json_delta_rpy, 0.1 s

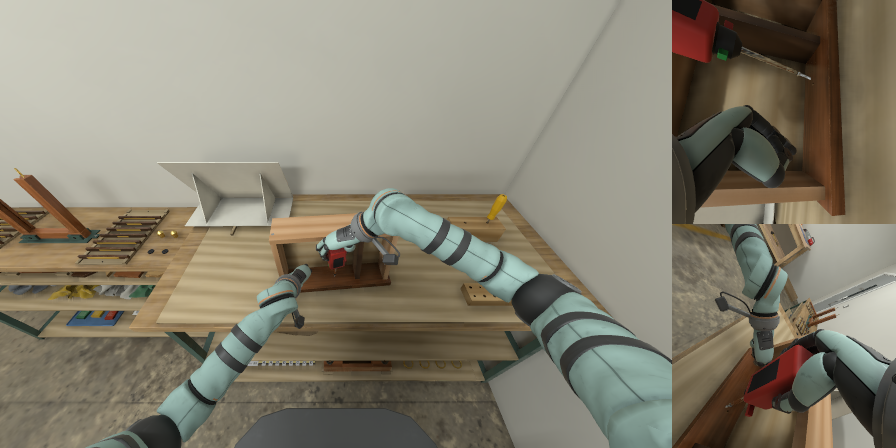R 454 0 232, 25 7 -97, -3 100 6, 35, tips -1 15 103, 19 60 105, 4 64 106. L 494 114 80, 47 31 -83, -77 59 -22, 0, tips 18 -37 68, 15 -40 105, 5 -37 63. Base. Head 0 42. Camera 86 0 683, 73 0 -68, 0 -100 0

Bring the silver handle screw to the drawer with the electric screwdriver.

{"right": {"position": {"x": 0.6, "y": -0.4, "z": -1.3}, "grip": 0.24}}
